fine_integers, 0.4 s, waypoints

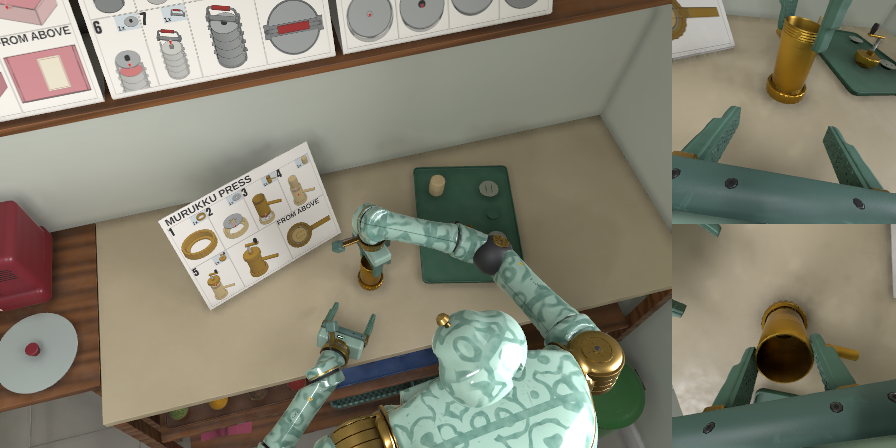R 541 52 104, 0 1 -100, 99 15 1, 54. L 445 134 52, 71 -59 -38, -64 -77 1, 88. Base. Camera -80 314 1467, 48 -14 -86, -33 -94 -3
54122,5200,10434,20424,23870,106,5445,44491,13404,5177,21928,-7744,14692,8826,0,0,0

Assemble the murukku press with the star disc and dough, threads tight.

54111,5146,9974,20401,23839,80,4240,44485,13391,5180,21928,-7747,14695,8826,6,-3,0
